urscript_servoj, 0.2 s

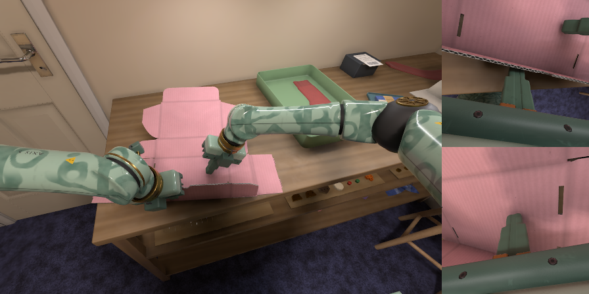R joints 84 30 -98 89 105 -60 76, 518 -50 816, 5 43 -90, -6 -90 -44, 0. L joints 98 31 -112 123 75 -71 119, 429 56 859, 30 -25 -92, -9 -97 23, 0. Torso joints 286. Base. Head -11 48. Camera 163 -15 1319, 65 -13 -75, -19 -98 0
servoj([1.4747, 0.5179, -1.7112, 1.5538, 1.8253, -1.0386, 1.3347]) # right
rq_move(255) # right
servoj([1.7097, 0.5463, -1.9491, 2.1465, 1.3017, -1.2332, 2.0857]) # left
rq_move(255) # left
set_torso([0.286])
set_base([0.000, 0.000, 0.0000])
set_head([-0.1930, 0.8447])

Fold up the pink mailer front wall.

servoj([1.4677, 0.5120, -1.7162, 1.5448, 1.8343, -1.0456, 1.3262]) # right
servoj([1.6993, 0.5236, -1.9309, 1.9765, 1.4392, -1.1334, 1.8562]) # left
